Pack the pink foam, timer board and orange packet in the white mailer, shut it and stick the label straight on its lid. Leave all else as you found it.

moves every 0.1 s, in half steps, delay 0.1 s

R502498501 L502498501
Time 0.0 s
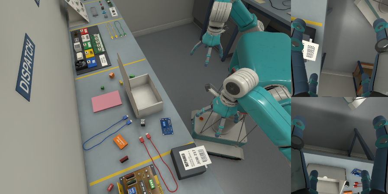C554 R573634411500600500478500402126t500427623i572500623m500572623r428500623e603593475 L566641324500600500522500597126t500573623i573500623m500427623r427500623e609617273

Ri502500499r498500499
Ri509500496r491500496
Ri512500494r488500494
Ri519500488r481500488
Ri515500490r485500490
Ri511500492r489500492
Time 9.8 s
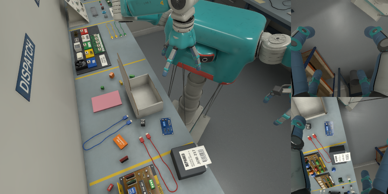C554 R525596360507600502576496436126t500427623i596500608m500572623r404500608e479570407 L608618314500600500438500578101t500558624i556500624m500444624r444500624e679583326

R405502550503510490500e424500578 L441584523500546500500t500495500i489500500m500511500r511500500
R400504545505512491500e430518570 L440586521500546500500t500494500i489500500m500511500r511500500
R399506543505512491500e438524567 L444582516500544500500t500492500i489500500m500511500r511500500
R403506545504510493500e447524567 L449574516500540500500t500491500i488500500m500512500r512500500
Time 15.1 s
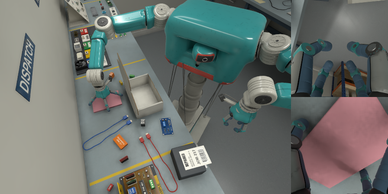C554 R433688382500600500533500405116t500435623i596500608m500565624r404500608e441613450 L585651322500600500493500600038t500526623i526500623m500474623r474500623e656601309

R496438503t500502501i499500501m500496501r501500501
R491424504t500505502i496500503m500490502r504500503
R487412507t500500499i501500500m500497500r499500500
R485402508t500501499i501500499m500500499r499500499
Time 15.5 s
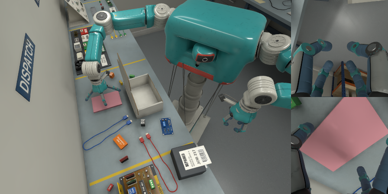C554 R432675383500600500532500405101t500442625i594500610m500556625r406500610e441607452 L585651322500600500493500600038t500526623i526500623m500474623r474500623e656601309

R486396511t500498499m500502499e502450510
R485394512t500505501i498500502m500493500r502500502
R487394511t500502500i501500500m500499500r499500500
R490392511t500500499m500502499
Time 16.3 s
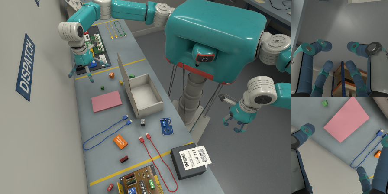C554 R428630387500600500532500405103t500442623i595500610m500558623r405500610e442589456 L585651322500600500493500600038t500526623i526500623m500474623r474500623e656601309

R535398507501518498500
R547406504501518498500
R563416501500518500500
R578428497500518500500e521452495
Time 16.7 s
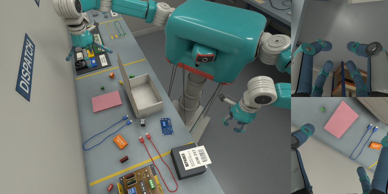C554 R436609388500600500519500402103t500442623i595500610m500558623r405500610e445580455 L585651322500600500493500600038t500526623i526500623m500474623r474500623e656601309

R589442494500518500500e522448496
R596454493500518500500e523450494
R599468490500518500500e522460489
R603480488501518498500e521470481
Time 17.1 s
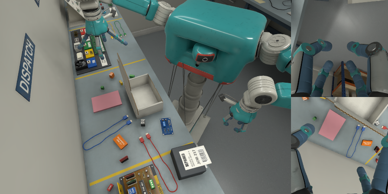C554 R455598386500600500505500400103t500442623i595500610m500558623r405500610e450569454 L585651322500600500493500600038t500526623i526500623m500474623r474500623e656601309

R605492484501518498500
R605500484500518500500
R603508483500518500500
R602514481498518499500
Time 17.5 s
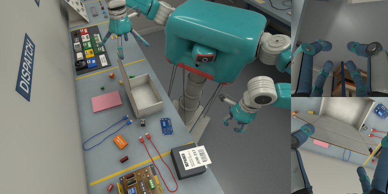C554 R478597382499600500492500400103t500442623i595500610m500558623r405500610e454564448 L585651322500600500493500600038t500526623i526500623m500474623r474500623e656601309

R601524478498518499500e526482457
R600530477501518498500e531482453
R595536477501518498500
R593542476500518500500
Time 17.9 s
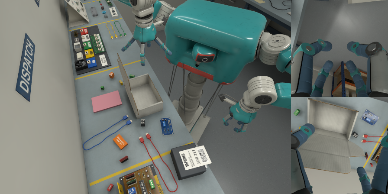C554 R499603377500600500479500402103t500442623i595500610m500558623r405500610e460560438 L585651322500600500493500600038t500526623i526500623m500474623r474500623e656601309

R589550476500518500500e533508436
R585552474498518499500
R576554474498518499500
R571554476500516500500
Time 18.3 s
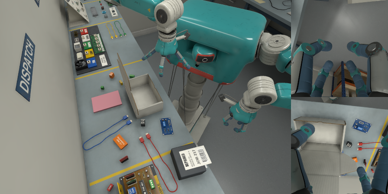C554 R518614371499600500466500406103t500442623i595500610m500558623r405500610e468561425 L585651322500600500493500600038t500526623i526500623m500474623r474500623e656602309

R558550478500514500500
R545540483498512499500
R525522490
hold
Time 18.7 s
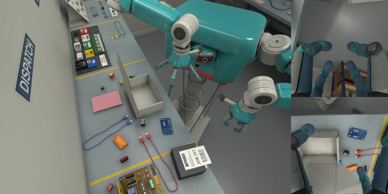C554 R529624367499600500456500410103t500442623i595500610m500558623r405500610e475563414 L585651322500600500493500600038t500526623i526500623m500474623r474500623e656601309

hold
hold
R478476507502496496500t500493500m500507500
R456454511502490492500t500488501m500515500
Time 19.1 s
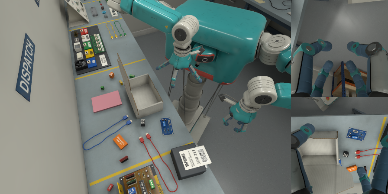C554 R529624367500600500457500410103t500442623i595500610m500558623r405500610e476563413 L585651322500600500493500600038t500526623i526500623m500474623r474500623e656601309

R435442514502488487500e452498550
R423440514502486487500t500492500
R415444512501484489500
R407448511500484491500
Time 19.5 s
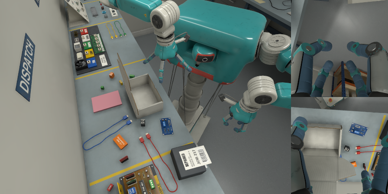C554 R515612369508600501466504406126t500428624i595500610m500573623r405500610e467563423 L585651322500600500493500600038t500526623i526500623m500474623r474500623e656601309

R403456509500484491500
R400462507499484493500
R399472504501484494500e477512531
R397480503500484496500
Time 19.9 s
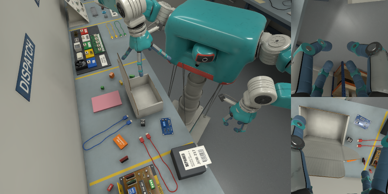C554 R493604371515599503478506403126t500427623i595500610m500573623r405500610e458567433 L585651322500600500493500600038t500526623i526500623m500474623r474500623e656601309

R397488503497484496500
R395496502497484496500
R396506501498484499500
R398514502497484501500
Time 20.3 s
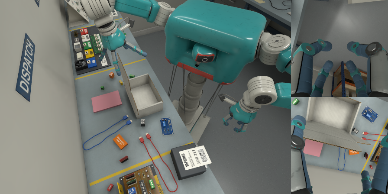C554 R470602371518598504490506401126t500427623i595500610m500573623r405500610e454571437 L585651322500600500493500600038t500526623i526500623m500474623r474500623e656601309

R402524503497484501500
R402534506497484501500e488522505
R410546510496486503500e486524509
R417556513495486504500e484530514
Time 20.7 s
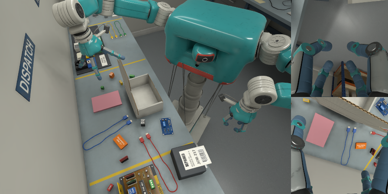C554 R449609372518598504501504400126t500427623i595500610m500573623r405500610e451576438 L585651322500600500493500600038t500526623i526500623m500474623r474500623e656601309

R428570522495484504500e480534521
R439578527495484506500
R455586531495484509500
R469590534495484509500
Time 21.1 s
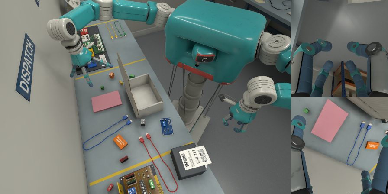C554 R433625377514599503513501401126t500427623i595500610m500573623r405500610e447583442 L585651322500600500493500600038t500526623i526500623m500474623r474500623e656601309

R481592537497484510500
R487594538497484510500
R498588535497486510500e489522544
R503582533497488510500
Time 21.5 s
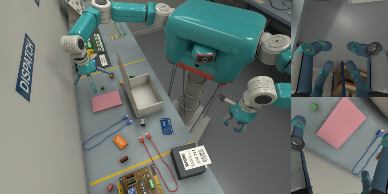C554 R429646384507600502525500403126t500427623i595500610m500573623r405500610e442592452 L585651322500600500493500600038t500526623i526500623m500474623r474500623e656601309

R507568526497488510500
R506554519496490507500
R503530511497496505500
hold
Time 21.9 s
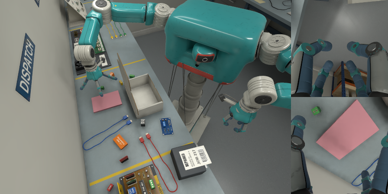C554 R430661389500600500533500405126t500427623i595500610m500573623r405500610e441596459 L585651322500600500492500600038t500526623i526500623m500474623r474500623e656601309

R502496501500500500500
hold
R501500498
R505520489
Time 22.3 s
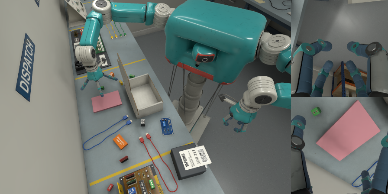C554 R430661389500600500533500405126t500427623i595500610m500573623r405500610e441596460 L585651322500600500493500600038t500526623i526500623m500474623r474500623e656601309

R511542479
R513558475
R512562477
R511562483
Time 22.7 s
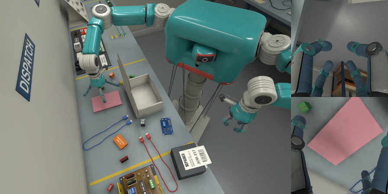C554 R432671385500600500533500405126t500427623i595500610m500573623r405500610e441600455 L585651322500600500493500600038t500526623i526500623m500474623r474500623e656601309

R508558488
R504552493
R502544496
R502536501e502512492
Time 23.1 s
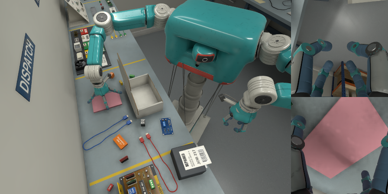C554 R433684382500600500533500405126t500427623i595500610m500573623r405500610e441607450 L585651322500600500493500600038t500526623i526500623m500474623r474500623e656601309

R501526503
R502512501
R502504501
hold
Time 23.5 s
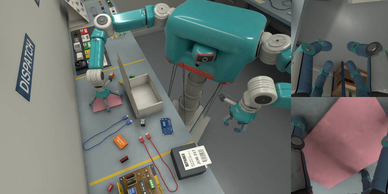C554 R433689382500600500533500405126t500427623i595500610m500573623r405500610e441610449 L585651322500600500492500600038t500526623i526500623m500474623r474500623e656601309

hold
Rt500505500m500495500
Rt500513500m500487500
hold
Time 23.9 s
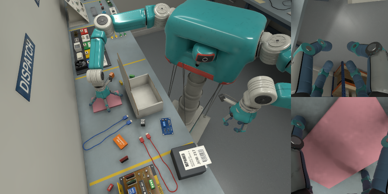C554 R433689382500600500533500405126t500429623i595500610m500570623r405500610e441610449 L585651322500600500493500600038t500526623i526500623m500474623r474500623e656601309

Rt500511500m500490500
Rt500503501i501500499m500496501r499500499
Rt500507502i499500501m500490502r501500501
Rt500509502i496500504m500485502r504500504
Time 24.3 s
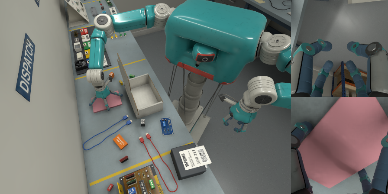C554 R433689382500600500533500405109t500438623i595500610m500560623r405500610e441610449 L585651322500600500493500600038t500526623i526500623m500474623r474500623e656601309

Ri494500505r506500505
Rt500510501i494500505m500486501r506500505
Rt500510500i495500504m500486500r505500504
Rt500510500i495500503m500486500r505500503
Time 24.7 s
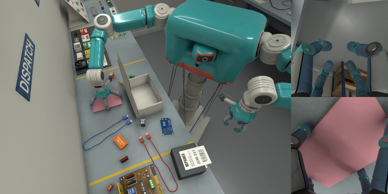C554 R433688382500600500533500405104t500440624i589500615m500557624r410500614e441610449 L585651322500600500493500600038t500526623i526500623m500474623r474500623e656601309

R501498503t500510500m500485500r505500503
R501480503
R500458500i494500504m500487500r506500504
R497436496t500505500i494500504m500492500
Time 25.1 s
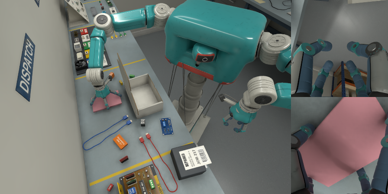C554 R433686382500600500533500405100t500442624i588500615m500555624r412500615e441609449 L585651322500600500493500600038t500526623i526500623m500474623r474500623e656601309

R496422491t500503500m500495500r506500504
R494408486t500501500i496500502m500497500r505500503
R494398481i498500501m500499500r503500502
R496394478t500500501m500499500r500500499
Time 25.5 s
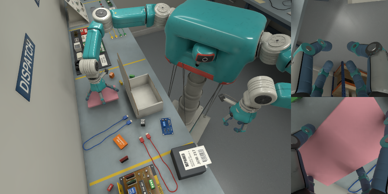C554 R432669379500600500533500405099t500442623i587500616m500555624r415500617e441602450 L585651322500600500493500600038t500526623i526500623m500474623r474500623e656601309

R497392476i501500499m500501500r497500498e511454479
R499392475t500503500i502500499m500498500r496500497e514452473
R504392475i503500498r495500497e516456470
R508392475500502500500t500502499i503500498r496500497
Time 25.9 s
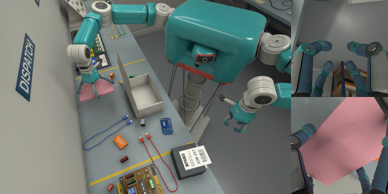C554 R431646374500600500533500405100t500443624i589500614m500556624r412500615e443593446 L585651322500600500493500600038t500526623i526500623m500474623r474500623e656601309

R512394477500506500500i503500498m500498500r496500497
R521394477500510500500t500501500i503500498
R529396479502516501500i502500498r498500498
R541398481502520501500i502500498r498500499
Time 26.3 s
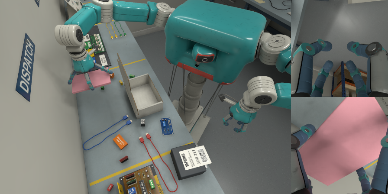C554 R435623368500600500527500404100t500443623i593500612m500556623r408500612e448584439 L585651322500600500493500600038t500526623i526500623m500474623r474500623e656601309

R553406484502520501500e532450474
R568416490500518500500t500501500i503500497r499500499
R581428496500518500500m500499500
R593444503500518500500r499500499e524454501
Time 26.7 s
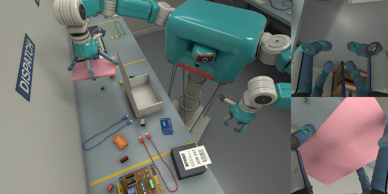C554 R447604365500600501513501401100t500443623i591500613m500556623r407500611e454574433 L585651322500600500492500600038t500526623i526500623m500474623r474500623e656601309

R600458506501520498500e524454506
R605472509501520498500e519466503
R607486510500520500500
R609496511500520500500
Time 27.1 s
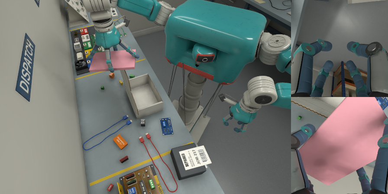C554 R469597366500600501498501400100t500443623i591500613m500556623r407500612e459565433 L585651322500600500493500600038t500526623i526500623m500474623r474500623e656601309

R609504511500518500500
R609516511500518500500
R605524509501520498500e522484484
R604534508501520498500
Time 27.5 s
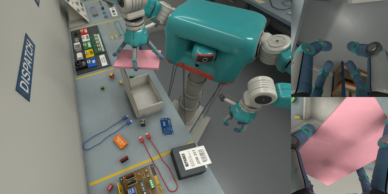C554 R492599368499600501484501401100t500443623i591500613m500556623r407500611e462562431 L585651322500600500493500600038t500526623i526500623m500474623r474500623e656601309

R600540506498520499500
R597548505498520499500
R590554499500520500500
R583560496500518500500
